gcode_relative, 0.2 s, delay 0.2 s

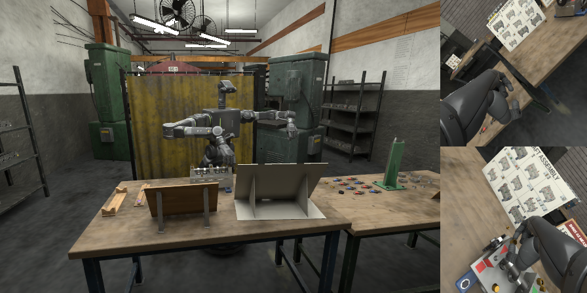R 474 -260 141, 0 0 -100, 100 0 0, 5, tips 19 33 106, 18 61 109, 6 44 70, -10 42 61, -22 41 56. L 413 360 204, 5 -5 -100, -77 63 -7, 12, tips 17 -28 107, 18 -66 108, 6 -43 74, -10 -40 66, -22 -39 60. Base. Camera 1452 -964 590, -81 53 -26, 55 84 -1

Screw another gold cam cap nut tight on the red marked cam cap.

T1 G91 G1 X0.0 Y0.0 Z0.0 A0.0 B0.0 C0.0 S2.1
T1 M100 (thumb) -6.6 2.3 0.0
T1 M100 (index) 5.6 -3.9 0.1
T2 G91 G1 X0.0 Y0.0 Z0.0 A0.0 B0.0 C0.0 S12.3
